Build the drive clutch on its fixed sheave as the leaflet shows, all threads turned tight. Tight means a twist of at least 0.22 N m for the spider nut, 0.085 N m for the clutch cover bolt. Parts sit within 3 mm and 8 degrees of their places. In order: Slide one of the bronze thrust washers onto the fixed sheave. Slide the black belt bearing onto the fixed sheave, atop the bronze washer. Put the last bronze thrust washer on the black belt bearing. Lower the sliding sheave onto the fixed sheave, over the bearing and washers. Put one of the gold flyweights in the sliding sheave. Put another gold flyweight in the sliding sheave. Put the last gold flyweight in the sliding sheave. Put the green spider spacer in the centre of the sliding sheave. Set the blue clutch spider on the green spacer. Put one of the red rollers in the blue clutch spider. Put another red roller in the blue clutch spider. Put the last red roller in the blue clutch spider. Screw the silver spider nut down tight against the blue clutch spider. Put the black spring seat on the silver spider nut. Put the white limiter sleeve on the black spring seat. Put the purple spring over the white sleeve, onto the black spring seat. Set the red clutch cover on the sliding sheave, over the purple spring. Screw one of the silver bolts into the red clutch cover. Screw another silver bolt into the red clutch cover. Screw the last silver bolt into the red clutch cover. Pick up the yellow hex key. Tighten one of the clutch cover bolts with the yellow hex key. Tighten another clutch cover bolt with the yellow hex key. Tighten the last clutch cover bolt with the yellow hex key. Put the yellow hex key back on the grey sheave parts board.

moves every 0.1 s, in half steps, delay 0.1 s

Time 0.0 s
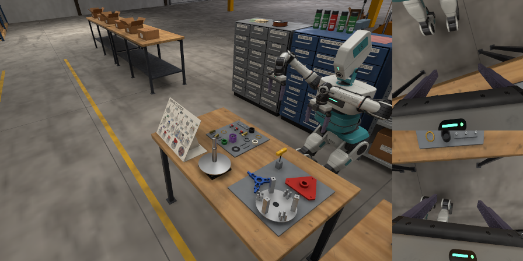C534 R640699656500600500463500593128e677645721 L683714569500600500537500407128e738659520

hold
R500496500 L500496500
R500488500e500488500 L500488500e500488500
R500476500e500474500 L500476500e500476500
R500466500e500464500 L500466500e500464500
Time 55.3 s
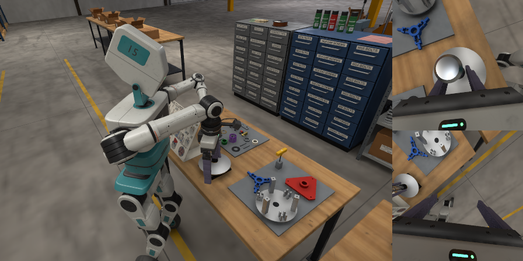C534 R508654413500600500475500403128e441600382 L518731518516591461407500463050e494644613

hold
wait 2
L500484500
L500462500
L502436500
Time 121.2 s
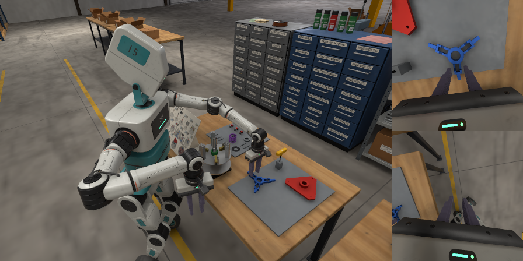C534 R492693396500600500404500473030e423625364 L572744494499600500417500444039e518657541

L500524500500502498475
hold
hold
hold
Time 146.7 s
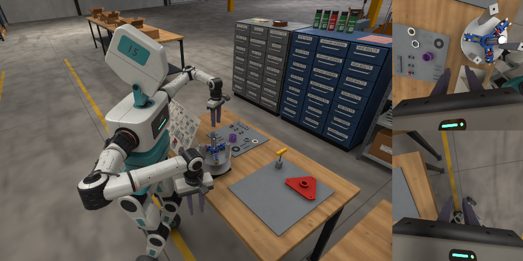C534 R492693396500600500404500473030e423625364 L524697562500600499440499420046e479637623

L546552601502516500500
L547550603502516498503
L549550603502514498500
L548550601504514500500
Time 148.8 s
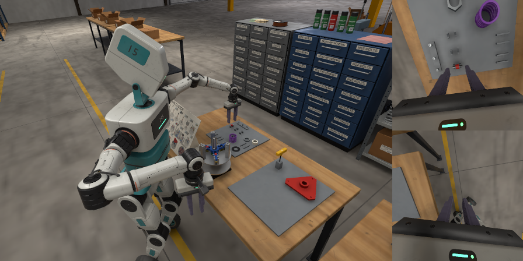C534 R492693396500600500404500473030e423625364 L556736631500600500415500447049e487644619

L500514500500498500500
L500528502500496500500
L500540502502496500500
L500542500
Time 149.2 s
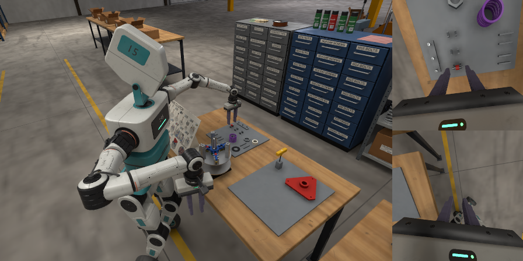C534 R492693396500600500404500473030e423625364 L556740631500600500416500445049e488645618

L500532500
L500518500500500498477
hold
hold
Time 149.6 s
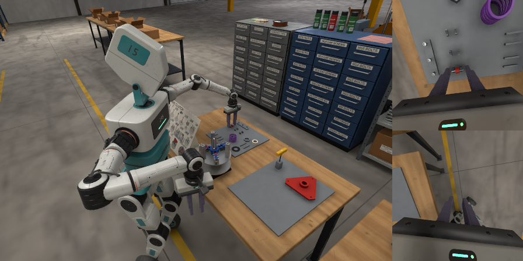C534 R492693396500600500404500473030e423625364 L556747631500600500417500445047e489648617

hold
hold
hold
L500484496
L497466488500504500500
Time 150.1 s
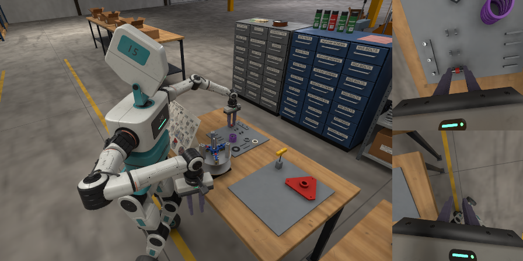C534 R492693396500600500404500473030e423625364 L556746631500600501417501445037e489648617

L490448467500516500500
L483438442498526502500
L476436418498534502500
L473438405500540502500
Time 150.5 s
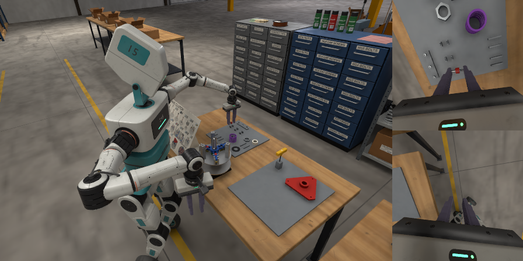C534 R492693396500600500404500473030e423625364 L554734621501600500410501457037e483644621

L470440401500542502500
L470442399498544502500
L470444397498544502500e500488498
L469444395498544502500e507484495
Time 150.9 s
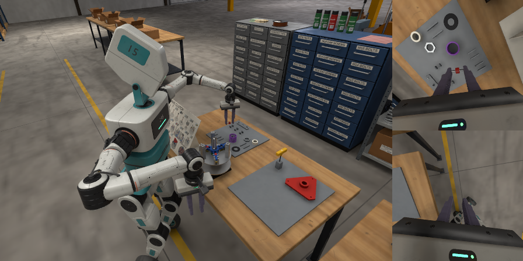C534 R492693396500600500404500473030e423625364 L548721599501600501401501489037e477642624

L469444395498546502500e515478490
L470444397498546502500
L472442397498544502500
L469444395498544502500
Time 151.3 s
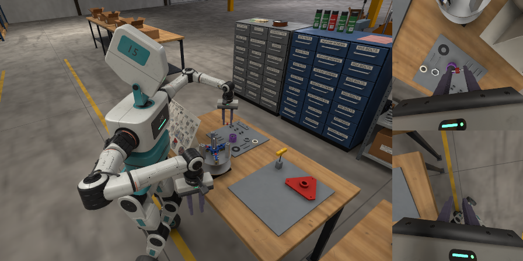C534 R492693396500600500404500473030e423625364 L541708576501600500403501523037e480638623

L470444397500544502500
L472444397500544502500
L472442397498544502500e545456454
L470446397498544502500e544450446
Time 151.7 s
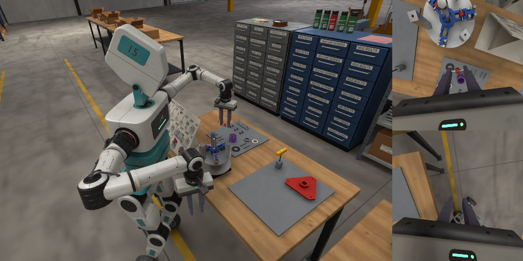C534 R492693396500600500404500473030e423625364 L535695553501600500416500554037e489631616

L469464393498546500500
L471490395498546500500
L476540420498534500500
L486582449498522500500
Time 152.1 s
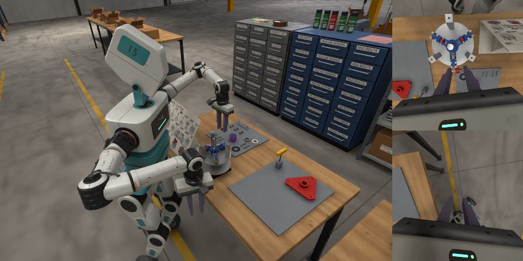C534 R492693396500600500404500473030e423625364 L528690531501600500439500579037e500622602

L493590477
L499576494498502500500e511524495
L500550500
L500526500
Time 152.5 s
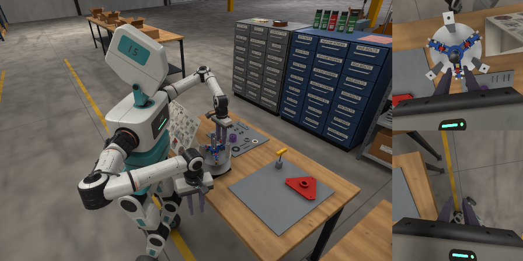C534 R492693396500600500404500473030e423625364 L527708526500600500444500583037e505627597

L500512502
hold
hold
hold
hold
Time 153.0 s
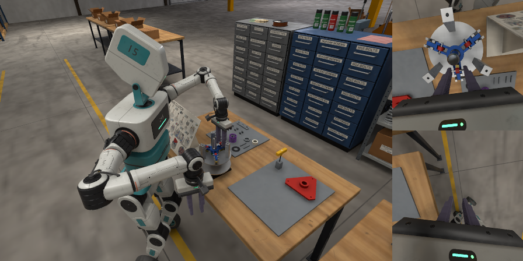C534 R492693396500600500404500473030e423625364 L527710526500600499444501583037e506628597

L500506500
L500514498500498500500
L500518498
L500518500
L498516500
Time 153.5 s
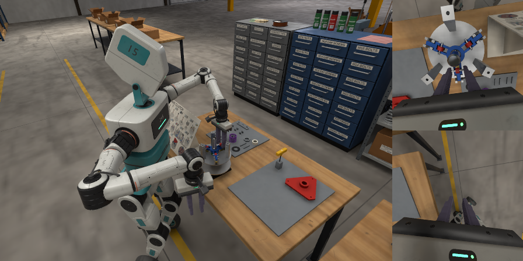C534 R492693396500600500404500473030e423625364 L527713526500600500443501582037e506629597

L500514500500500500510
L500508500500500500509
hold
hold
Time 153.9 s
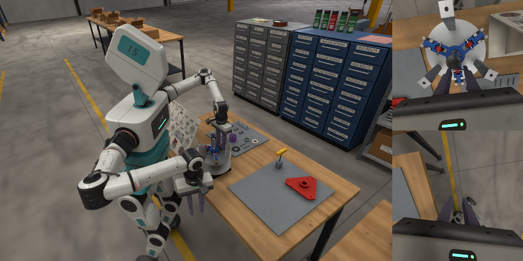C534 R492693396500600500404500473030e423625364 L527716526500600500443500582037e507631597

hold
hold
hold
hold
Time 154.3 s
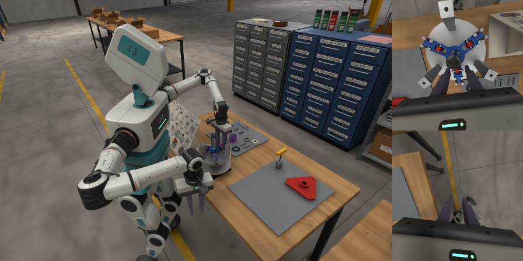C534 R492693396500600500404500473030e423625364 L527716526500600500443500582046e507631597

L500482500
L500462500
L502434500
L507420507500494500500e485466508
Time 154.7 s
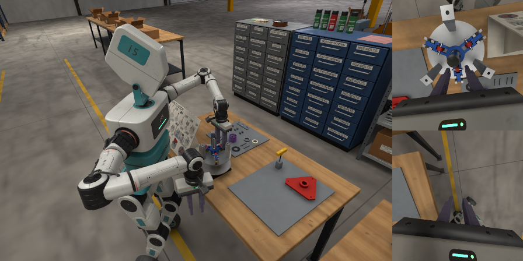C534 R492693396500600500404500473030e423625364 L527711526500600499443501582046e506629597

L528444535500474500500
L552486562500456500503
L568526577500444500500
L572550580502440500500
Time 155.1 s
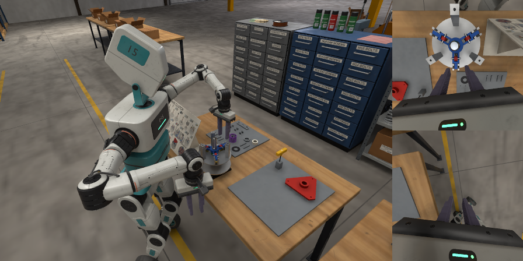C534 R492693396500600500404500473030e423625364 L533700533501600499429501571046e501626602

L570558582502442500500
L570556582500442500500e492520515
L570558582500440500500
L570558582502440498500
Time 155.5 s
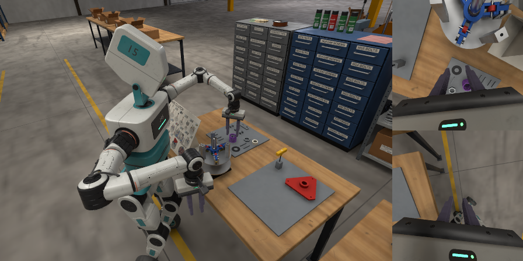C534 R492693396500600500404500473030e423625364 L548712551500600499405500533049e499632607

L570558580502442498500
L572556580500442498503
L572556580500442498500
L568554577502444498500
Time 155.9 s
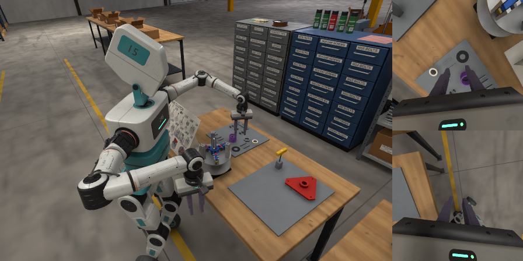C534 R492693396500600500404500473030e423625364 L564724569499600499401499487049e501638606

L558546564502452498500
L546536549502464498500
L532524530502476498500
L518512516500488498500
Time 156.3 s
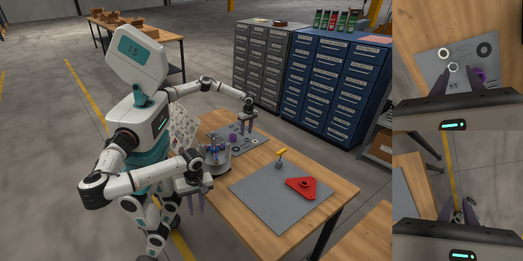C534 R492693396500600500404500473030e423625364 L576735584499600500412499453052e506644599

L509504507500496498500
hold
L500500498502500498500
L500500498
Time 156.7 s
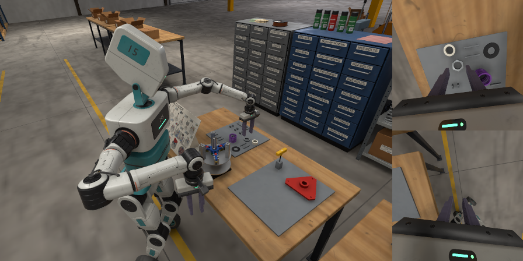C534 R492693396500600500404500473030e423625364 L579736586500600500415500448052e508646597

hold
hold
L500518500
L500536498498500502500
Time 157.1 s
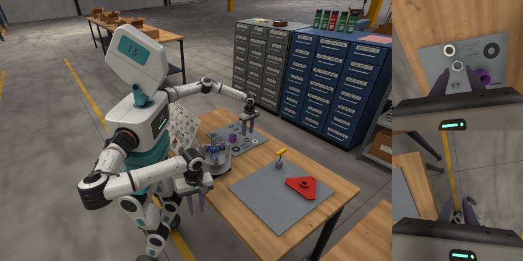C534 R492693396500600500404500473030e423625364 L579736586501600500415501447052e507646598

L500548498
L502550500
L502538500
L500522500500500500477
